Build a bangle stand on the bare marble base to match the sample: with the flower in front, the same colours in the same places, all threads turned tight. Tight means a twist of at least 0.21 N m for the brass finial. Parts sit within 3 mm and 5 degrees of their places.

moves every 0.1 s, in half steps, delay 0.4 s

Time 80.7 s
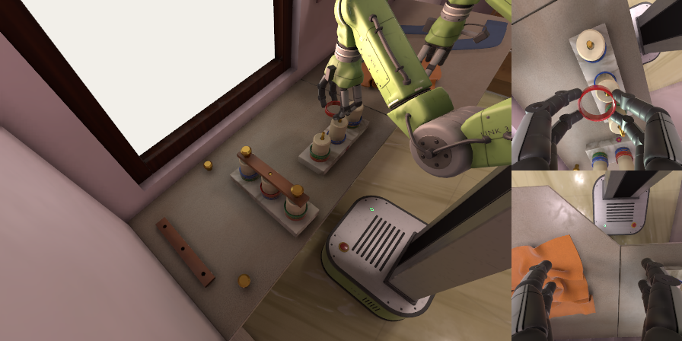C554 R614617423500600500432500426126t518426647i518574647m482574647r482426647e667576371 L545618387500600501543501410042t519529646i518471646m482472646r482528646e575584322

L500500498
hold
L500502498
hold
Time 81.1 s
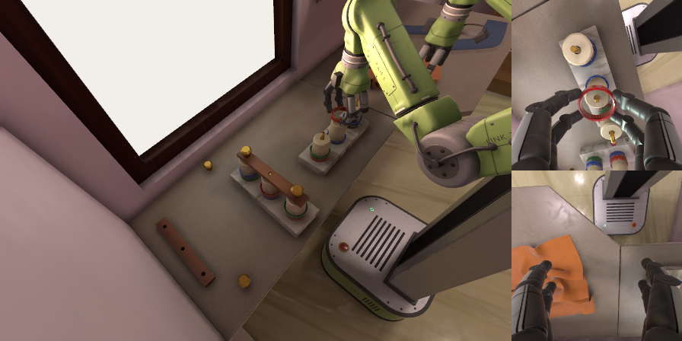C554 R614617423500600500432500426126t518426647i518574647m482574647r482426647e667576371 L547620385500600500543500410042t519529646i518471646m482472646r482528646e577585320

hold
hold
L500512500
L500526500e503512493
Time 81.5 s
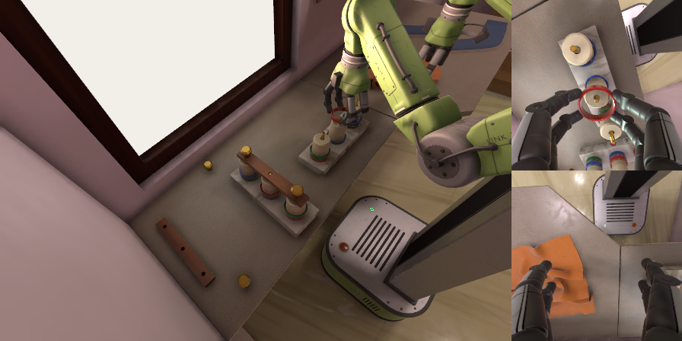C554 R614617423500600500432500426126t518426647i518574647m482574647r482426647e667576371 L547620385500600500543500410042t519529646i518471646m482472646r482528646e577585320

L500536500e504510489
L500542498502500500500e507510487
L500552498
L500560500
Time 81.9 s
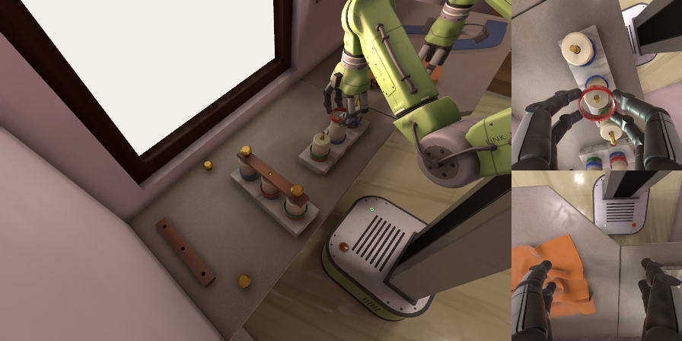C554 R614617423500600500432500426126t518426647i518574647m482574647r482426647e667576371 L547621385500600500543499410042t519529646i518471646m482472646r482528646e577586320

L500548500
L500530500
L500514500
L500506500t500491498i500513497m500512497r500488497
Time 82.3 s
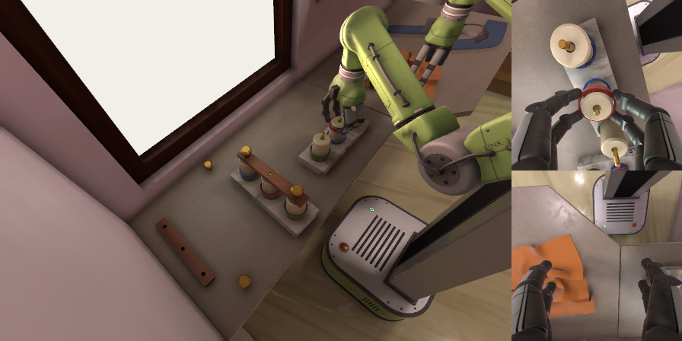C554 R614617423500600500432500426126t518426647i518574647m482574647r482426647e667577371 L547631385500600500543500410042t519529646i518471646m482472646r482528646e578589317

Lt500497499i500504499m500504499r500496499
L500498498t500501500i500499500m500499500r500501500
Lt500501500i500499500m500499500r500501500
L500498500t500502500i500499500m500498500r500502500
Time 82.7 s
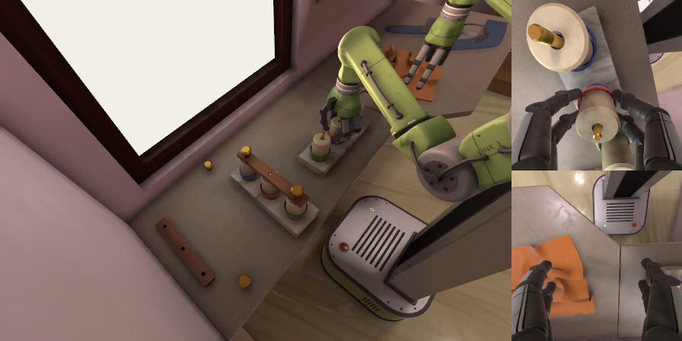C554 R614617423500600500432500426126t518426647i518574647m482574647r482426647e667577371 L547638385500600500543500410042t519529646i518471646m482472646r482528646e578591316

Lt500502500i500498500m500498500r500502500
Lt500505500i500495500m500494500r500505500
Lr500505500
hold
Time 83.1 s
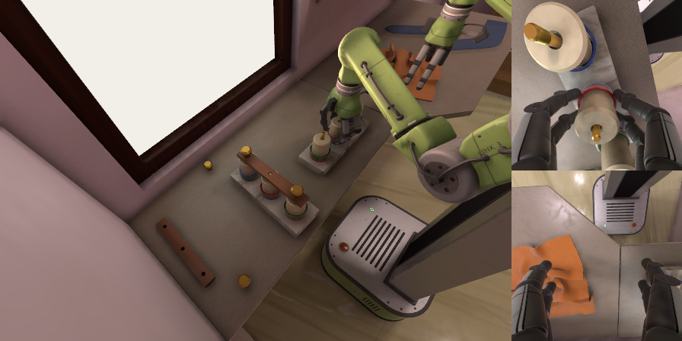C554 R614617423500600500432500426126t518426647i518574647m482574647r482426647e667577371 L547638385500600500543500410046t519531646i518469646m482471646r482530646e578591316

hold
L500498500
hold
hold
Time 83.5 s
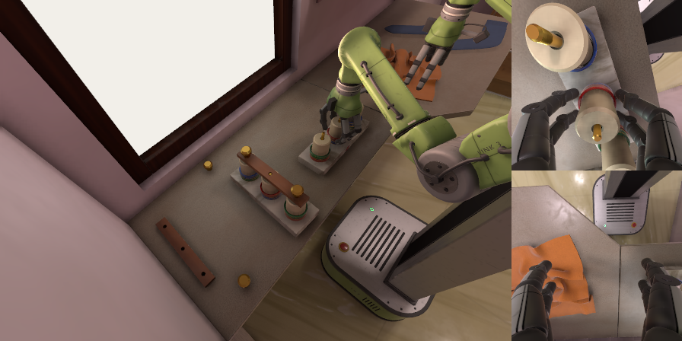C554 R614617423500600500432500426126t518426647i518574647m482574647r482426647e667577371 L547638385500600500543500410053t519535646i518465646m482466646r482534646e578591316

hold
L500468500t499506500i500494500m500494500r500506500
L500434500t499511500i500489500m500488500r500512500
L498406500t500516500i500484500m500483500r500517500
L492396498t500518500i500482500m500481500r500518500
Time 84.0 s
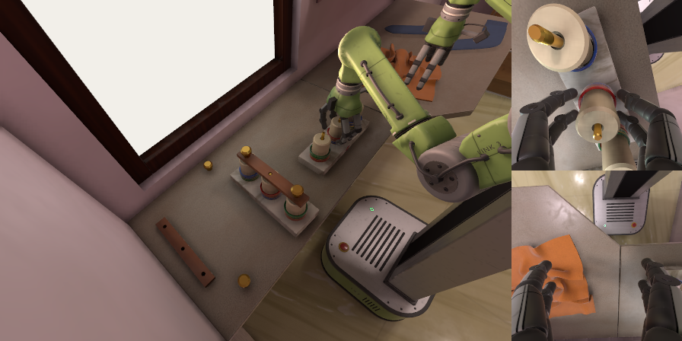C554 R614617423500600500432500426126t518426647i518574647m482574647r482426647e667577371 L547638385500600500543500410056t519536646i518464646m482465646r482536646e578591316

L464400499498508500500m500487500
L433414497498516500500t500507500
L407440496498524500500r500503500
L393462495500528502500
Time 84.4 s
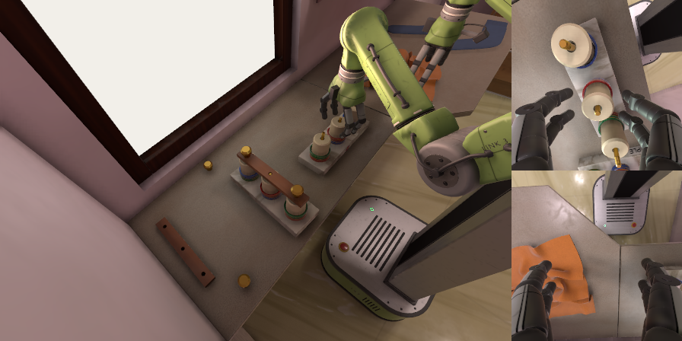C554 R614617423500600500432500426126t518426647i518574647m482574647r482426647e667577371 L547626385500600501543501410075t518546646i518455646m482455646r482546646e577588318

L385480494500530502500
Re500502500 L386488490500530502500e459452535
L389490472500530502500e459460525
Re500502500 L397490453502530502500e460478515
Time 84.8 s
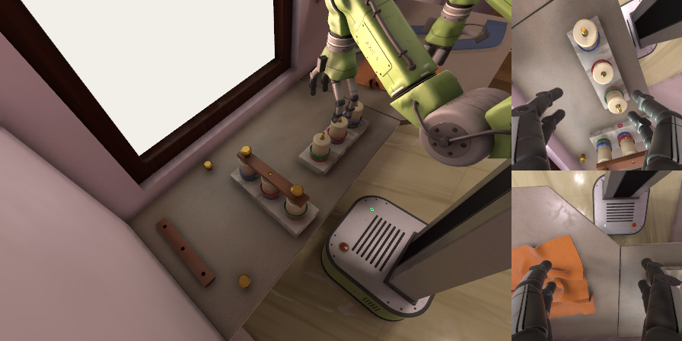C554 R614617423500600500432500426126t518426647i518574647m482574647r482426647e667577371 L535609385501600500533500406100t518559646i518442646m482442646r482558646e574574325

Re500504500 L411492432501530504500e469494502
L422490418499530504500e475496493
Re500502500 L426492408499530504500e476496489
L427496406500530502500e469500490
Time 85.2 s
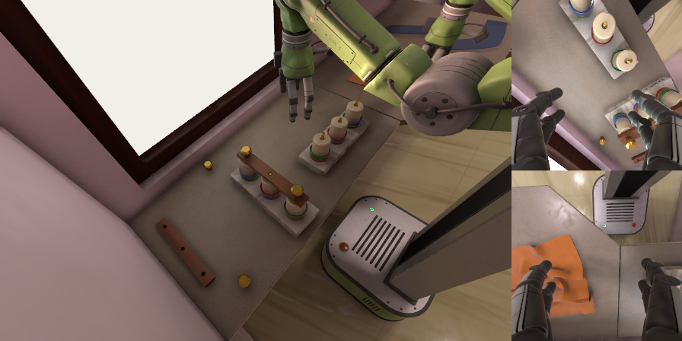C554 R614617423500600500432500426126t518426647i518574647m482574647r482426647e667577371 L512605382501600500512500401100t518559646i518442646m482442646r482559646e565565332

L428498409500530502500
L428500409498530502500
L428502409498530502500
L428506409498530502500
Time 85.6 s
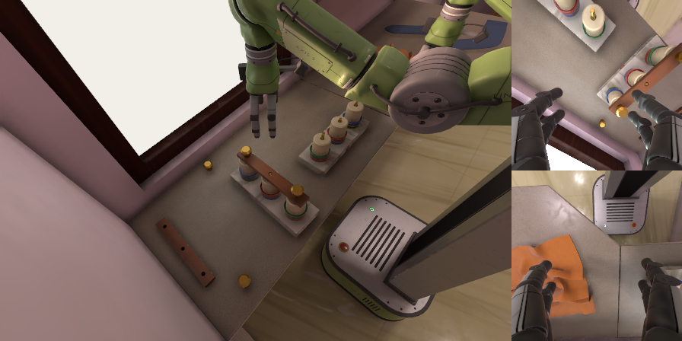C554 R614617423500600500432500426126t518426647i518574647m482574647r482426647e667577371 L494604366501600500491501400101t518559646i518442646m482442646r482559646e559564332

L430520411499530504500
L433536416499528504500
L436552418500528502500
L438558423498528502500
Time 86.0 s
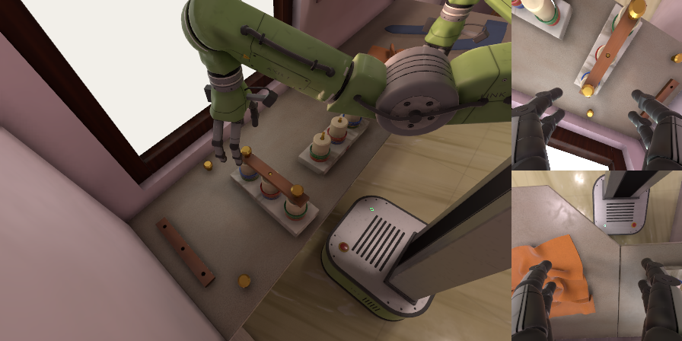C554 R614617423500600500432500426126t518426647i518574647m482574647r482426647e667577371 L479604348501600501469501405101t518559646i518442646m482442646r482559646e550562330

L440562423497526504500
L439566425499526504500
L443570428499524504500
Re502490498 L448572435499522504500e474510485
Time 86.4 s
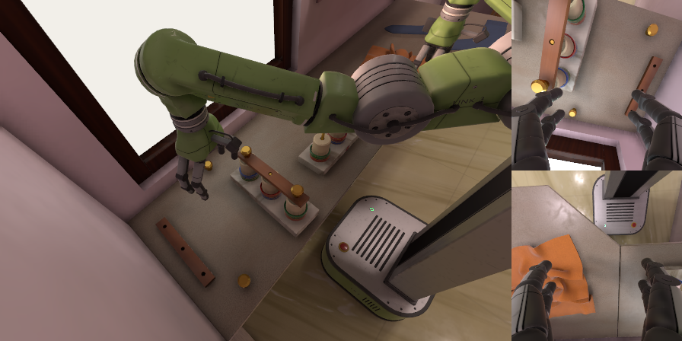C554 R614617423500600500432500426126t518426647i518574647m482574647r482426647e667577371 L465610330501600501450501413101t518559646i518442646m482442646r482559646e540562325

L464572454e467510481
L480568476499504504500e480512488
L493542493
L498514500
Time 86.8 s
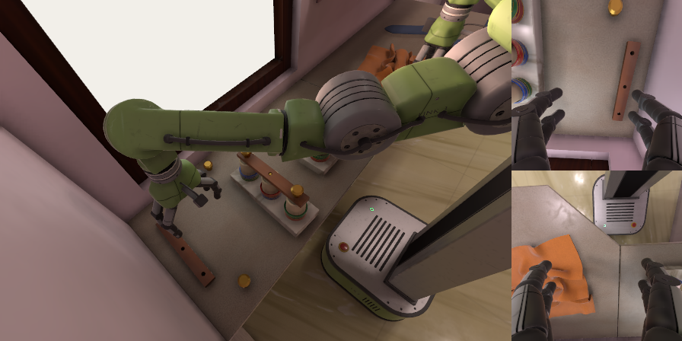C554 R614617423500600500432500426126t518426647i518574647m482574647r482426647e667577371 L452624314502600500435501424101t518559646i518442646m482442646r482559646e528564320

hold
hold
hold
hold
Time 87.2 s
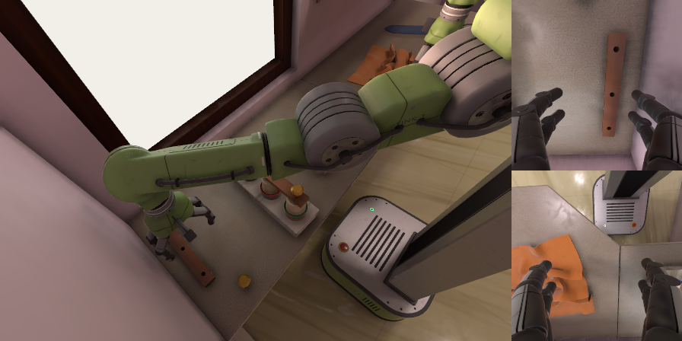C554 R614617423500600500432500426126t518426647i518574647m482574647r482426647e667577371 L447637307501600500431501428101t518559646i518442646m482442646r482559646e522565317

L504522501500502500500
L504544503
L506554503
L502544502
